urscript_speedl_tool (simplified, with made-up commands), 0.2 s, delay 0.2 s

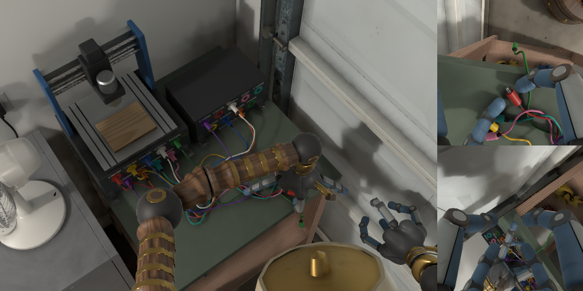R 413 1404 579, -24 50 83, -87 27 -41, 61, tips 0 -40 179, 41 0 179, 0 41 179, -40 0 179. L 191 1476 678, 0 100 0, 0 0 -100, 30, tips 0 25 163, 146 0 158, 0 -25 163, -148 1 155. Base. Camera 2301, -3 87 50, 100 3 0

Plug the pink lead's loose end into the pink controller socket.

right: speedl(in_tool([0.000, 0.000, 0.000, 0.00, 0.00, 0.00]), a=5)
right: rq_move(174)
right: set_thumb([0.000, 0.000, 0.000])
right: set_index([0.000, 0.000, 0.000])
right: set_middle([0.000, 0.000, 0.000])
right: set_ring([0.000, 0.000, 0.000])
left: speedl(in_tool([-0.004, -0.001, -0.146, 0.00, 0.00, 0.00]), a=5)
left: rq_move(215)
left: set_thumb([0.000, 0.000, 0.000])
left: set_index([0.000, 0.000, 0.000])
left: set_middle([0.000, 0.000, 0.000])
left: set_ring([0.005, 0.000, 0.002])
set_base([0.000, 0.000, 0.00])
